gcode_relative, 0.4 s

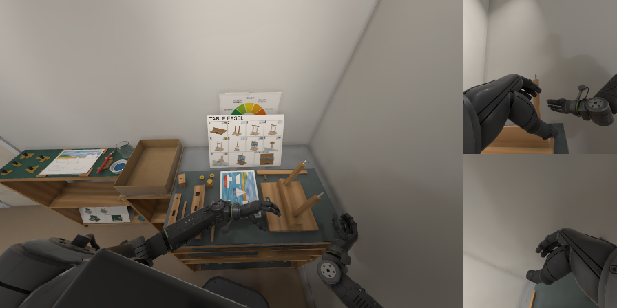R 470 -308 137, 93 29 21, 32 -94 -12, 36, tips 13 15 105, 18 64 105, 3 63 105, -11 64 102, -23 66 92. L 373 -54 148, -13 -91 -40, -53 40 -75, 70, tips 13 2 104, 18 -80 105, 4 -81 105, -10 -81 102, -23 -82 89. Base. Head 17 46. Camera 129 22 723, 66 20 -72, 29 -96 0

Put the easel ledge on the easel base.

T2 G91 G1 X-20.1 Y23.0 Z-16.7 A4.1 B-11.9 C-11.3 S70.1
